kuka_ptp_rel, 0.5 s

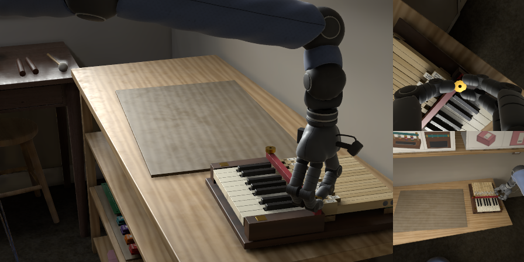R joints 105 58 -127 54 -75 20 -125, 792 -838 76, 0 1 -100, -86 -51 0, 11, tips 0 -18 157, 15 17 159, -15 15 159. Torso joints 677. Base. Camera 173 -1884 714, 30 88 -37, 94 -33 -1

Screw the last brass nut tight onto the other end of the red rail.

PTP_REL {A1 -2.83, A2 0.61, A3 6.12, A4 -1.35, A5 -2.63, A6 -3.09, A7 47.27}
GRIP(0.0)
